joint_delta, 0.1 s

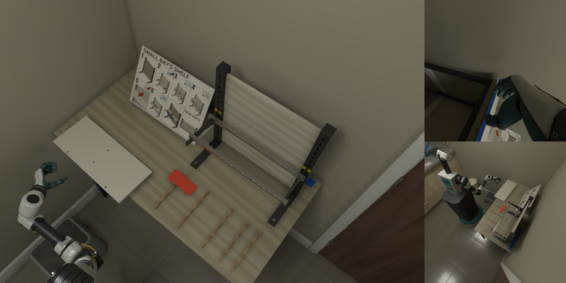R joints 22 11 84 -43 -63 -7, 537 -459 36, -10 -83 -55, 99 -11 0, 51, tips 15 14 124, 20 80 126, 4 79 126, -12 81 121, -28 82 109. Torso joints 278. Base. Camera -360 -256 1410, 27 -44 -86, -84 -54 2

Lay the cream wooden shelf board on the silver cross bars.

R453509489463603439495t500504500i500497500m500499500r500497500l500498500
